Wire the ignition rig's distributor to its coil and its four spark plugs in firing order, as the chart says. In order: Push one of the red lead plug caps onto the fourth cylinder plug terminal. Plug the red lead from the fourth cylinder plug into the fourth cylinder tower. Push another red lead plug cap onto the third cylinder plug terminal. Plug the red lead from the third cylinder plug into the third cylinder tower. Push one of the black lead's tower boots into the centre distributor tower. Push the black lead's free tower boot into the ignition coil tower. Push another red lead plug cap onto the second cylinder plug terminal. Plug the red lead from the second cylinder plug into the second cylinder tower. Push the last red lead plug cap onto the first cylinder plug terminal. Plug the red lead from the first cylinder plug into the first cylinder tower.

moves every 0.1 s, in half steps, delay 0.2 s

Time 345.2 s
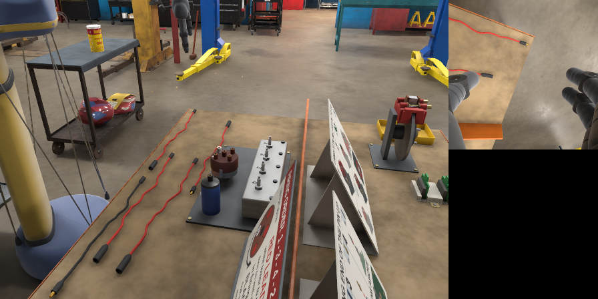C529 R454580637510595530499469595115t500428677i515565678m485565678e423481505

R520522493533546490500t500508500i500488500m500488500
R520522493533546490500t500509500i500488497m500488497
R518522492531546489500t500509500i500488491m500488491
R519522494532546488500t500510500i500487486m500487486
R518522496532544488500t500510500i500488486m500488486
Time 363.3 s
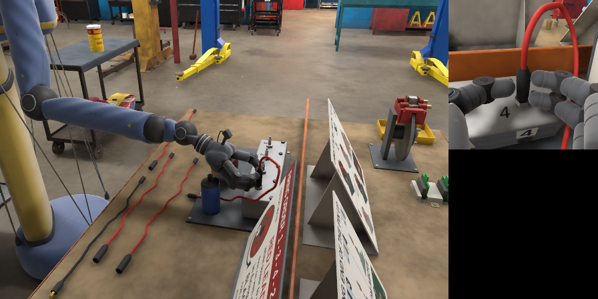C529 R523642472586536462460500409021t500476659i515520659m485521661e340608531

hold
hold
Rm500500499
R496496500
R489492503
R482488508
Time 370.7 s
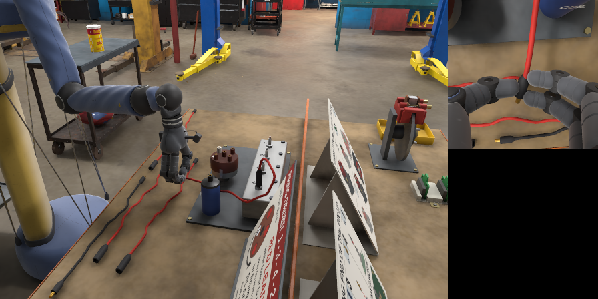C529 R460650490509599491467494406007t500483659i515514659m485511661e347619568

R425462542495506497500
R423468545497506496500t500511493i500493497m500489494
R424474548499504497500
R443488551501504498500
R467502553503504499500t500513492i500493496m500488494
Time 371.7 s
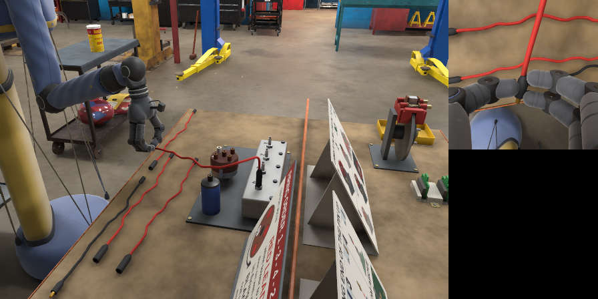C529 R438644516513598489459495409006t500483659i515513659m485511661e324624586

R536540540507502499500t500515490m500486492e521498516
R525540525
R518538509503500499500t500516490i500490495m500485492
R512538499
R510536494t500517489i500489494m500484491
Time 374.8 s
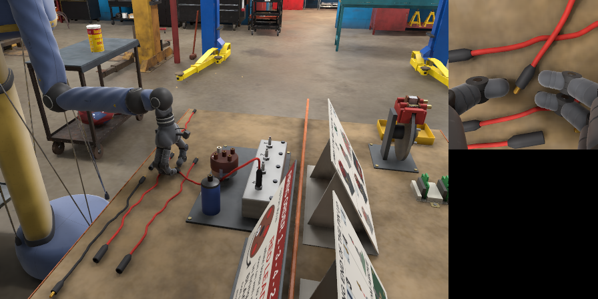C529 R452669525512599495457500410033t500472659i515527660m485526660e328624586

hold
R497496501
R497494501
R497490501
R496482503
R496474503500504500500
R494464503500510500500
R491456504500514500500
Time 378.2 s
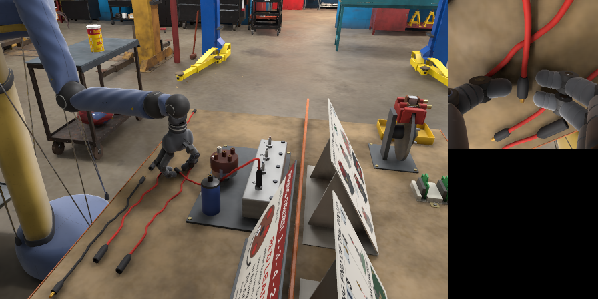C529 R455670523492599511419500441028t500474659i515525660m485524660e346620579

R497502501t500505500i500496500m500495500
R499502502i500495501
Rt500505500i500496501m500495500
Rt500504500i500496501m500495500
Ri500496501m500495500
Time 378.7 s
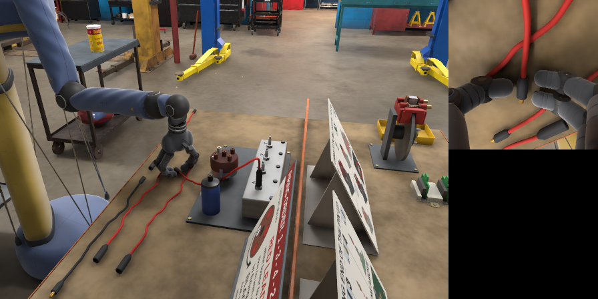C529 R455670523492599510419500441020t500478659i515520659m485521660e345620579

Rt500503500i500496501m500495500
Rt500504500i500496501m500495500
Rt500504500i500496501m500495500
Rt500500499i500496501m500500499
Rt500500499i500501501m500499499
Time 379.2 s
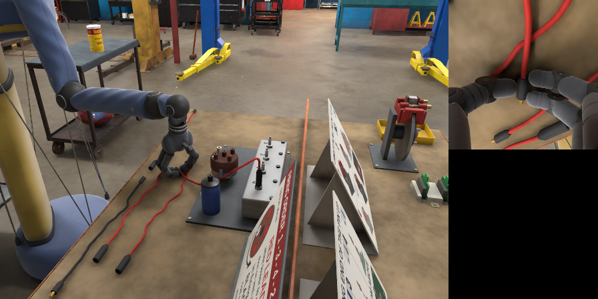C529 R455670523492599510419500441011t500481659i515515659m485514661e346620579

R497502501t500507496i500496498m500494497
Rt500513493i500492496m500488495
R497500501t500517490i500488494m500485492
hold
Rt500516491
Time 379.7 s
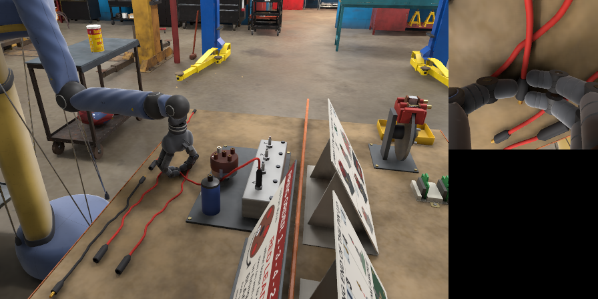C529 R455671523492599510419500441007t500483658i515512658m485512660e346620579

hold
hold
R497492501
R497484501
R497474501495500497500
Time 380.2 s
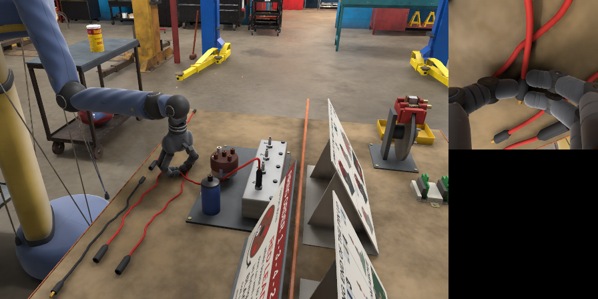C529 R455670523492599511419500441006t500484658i515512659m485512660e346620579

R497466501490502493500
R499458502483502486500
R501452503474502481500
R498450504468502476500
R499450502463498471500
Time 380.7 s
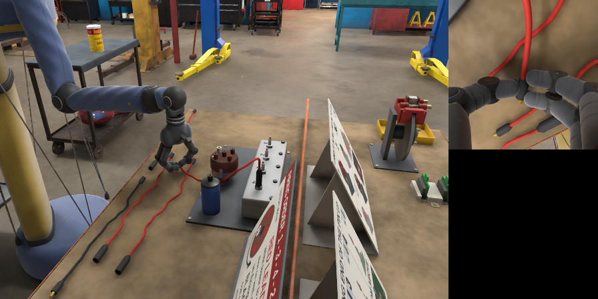C529 R455662523500600500419500442006t500484658i515512659m485512660e336622574

R502450501465492468500
R502448501466488466500
R504448502470480463500
R506450501474472463500
R512452499480468465500e424496502
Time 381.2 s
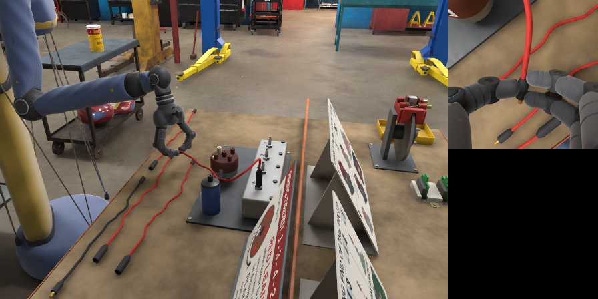C529 R456649523528591469423502436006t500484658i515513659m485512660e308618548

R517452498483466464500e431514561
R520454497487464461500e443526601
R522456498489464462500e455518585
R525454495490466460500e459504539
R532450492489470458500
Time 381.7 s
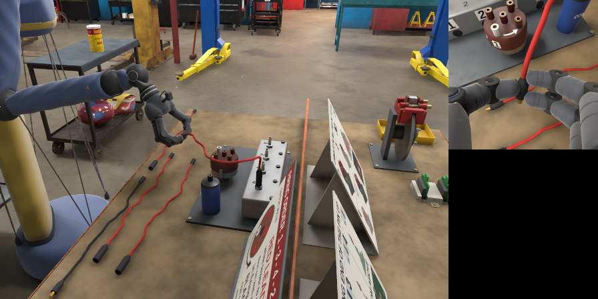C529 R462636523565570470448512415006t500484658i515513659m485512660e292619557

R538454489486482458500
R545464483481498460500
R553478478475512466500
R556494476470524475500
R563506468473528483500
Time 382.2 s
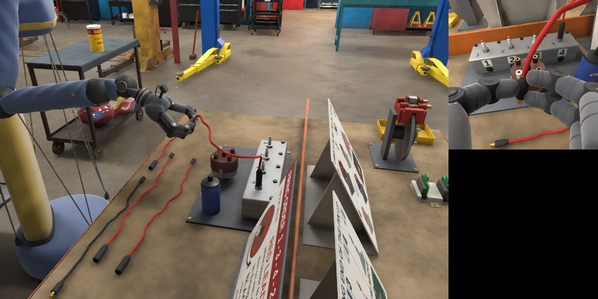C529 R474624520588539474467513407006t500484658i515513659m485512660e290620564

R567514464479526489500
R568516457485520494500
R563518459492512498500
R550518466496506498500
R536516476
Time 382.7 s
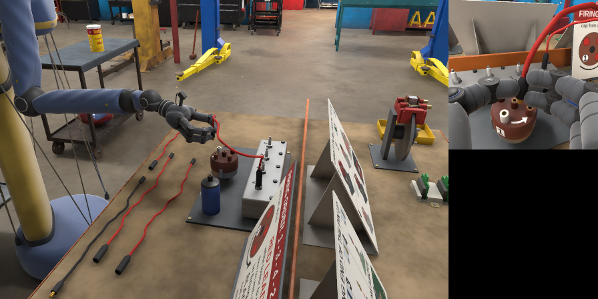C529 R492627509585522451450501413006t500484658i515513659m485512660e313624574

R521512486
R511506492m500486493
R505500496t500512494i500490496m500489495e512498486
Rt500511494i500491496
hold
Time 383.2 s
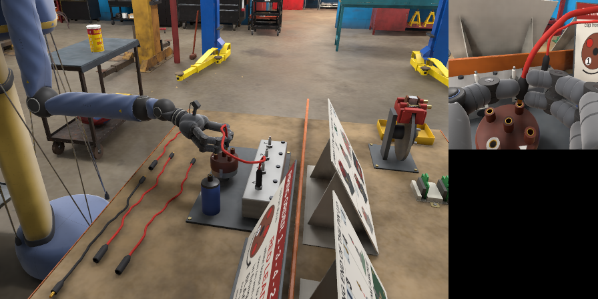C529 R500631504584521450449500414006t500484658i515513659m485512660e319623572

Rt500512493i500490495
R499496502
R499500502495500502500
R499506502490500501500
R499508502487500502500
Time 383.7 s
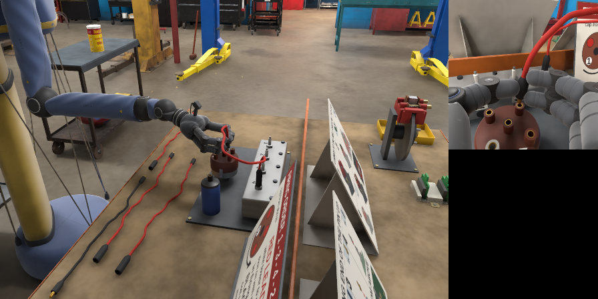C529 R500631504584521449449499414006t500484658i515513660m485512660e320623572

R502506501490500501500
R503506499
R503504499
R503504499
R504506497
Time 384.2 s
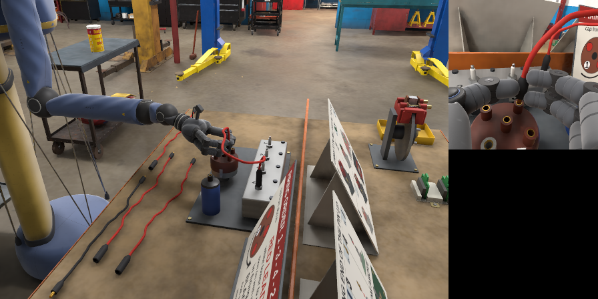C529 R501634504583518448449493415006t500484658i515513660m485512660e321623571

R504506497
R498504499t500513493m500488494
R497506501t500514492i500488494m500487494
R497506501t500516491i500487493m500486493
Rt500517490i500486492m500485492
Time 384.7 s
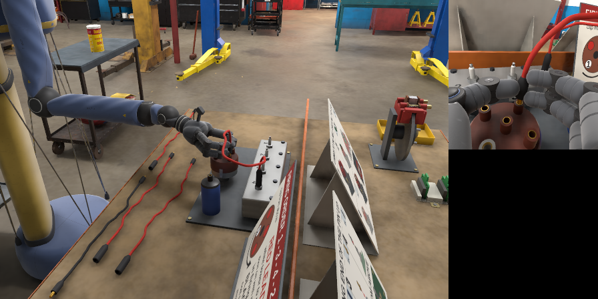C529 R502636503583518448449493415006t500484658i515513660m485512660e322623571

hold
hold
R497502501
R497508501
R497512501497500501500
R497516501
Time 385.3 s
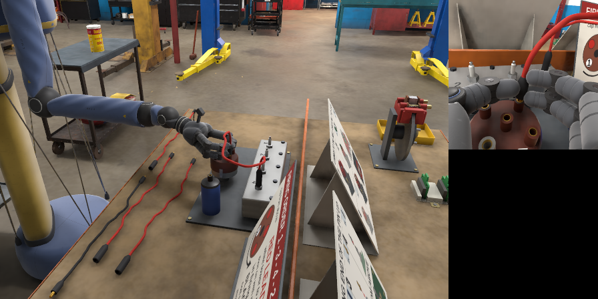C529 R502636504583519448449493415006t500484658i515513660m485512660e322623571

R497520501
R497520501
hold
hold
R497506501t500516490
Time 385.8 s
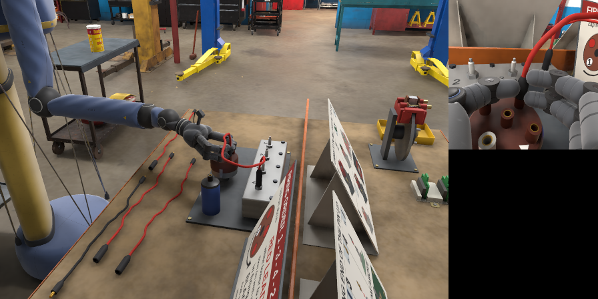C529 R502638504583518448448492415005t500484658i515513660m485512660e322623572

R497500501t500510493i500492495m500491494
R497496501t500499498i500503499m500503498
R497494501t500491500i500511500m500512499
R496492500t500489502i500512501m500513500
R496488500t500489503i500511501m500511501
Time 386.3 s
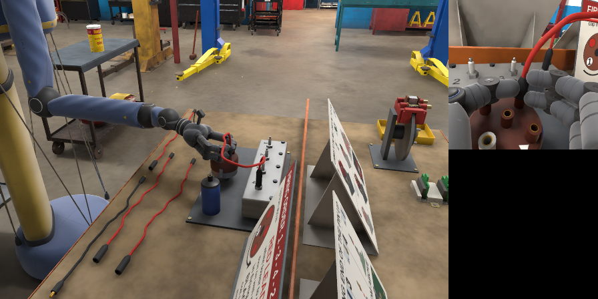C529 R502638504583519448449492415008t500483657i515514659m485513659e322623572

R496486503t500496501i500504501m500505501
R496486503t500500499i500501500m500501500
hold
hold
hold
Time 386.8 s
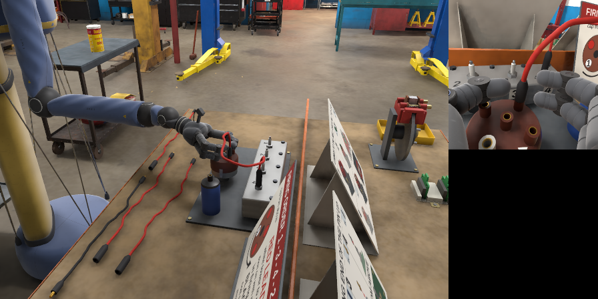C529 R502636504583518448449492415029t500473659i515525660m485525660e321623572

hold
R491494504
R484490509
R473488517
R462484525t500498500i500501500m500502500e464502503
R449478532498498504500e452500501
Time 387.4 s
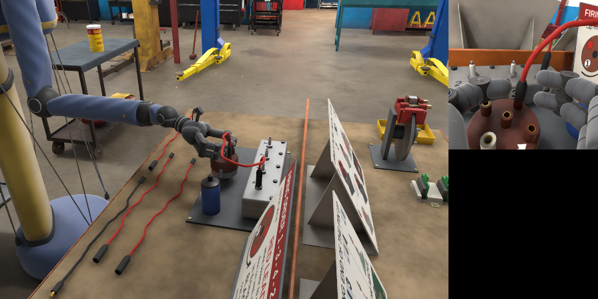C529 R500635505583519448449492415029t500474658i515525660m485525660e318624573

R438472535497496510500
R428462541496492520500i500501500
R417458544492488532500
R409458538490486540500
R405464521488484543500e434484449
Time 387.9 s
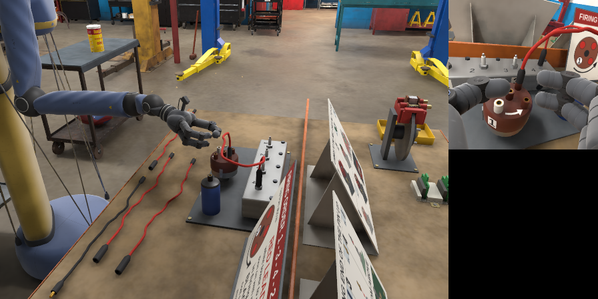C529 R483628515583527451454483413032t500472658i515526660m485527660e300623573

R408480489486484547500e444478422
R421496457485484549500e460472406
R440508427485484549500e481470397
R456514404485484549500e504472404
R467516392485484549500e531484430
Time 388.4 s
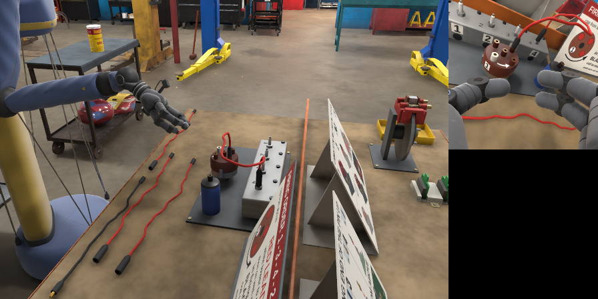C529 R460625513572554457480457412032t500472658i515527660m485527660e286617553

R474518388485484549500e556498464
R474520388485484549500e576510493
R475518391485482549500e591512504
R476520392488482548500e601510502
R477520390490480549500e603500490
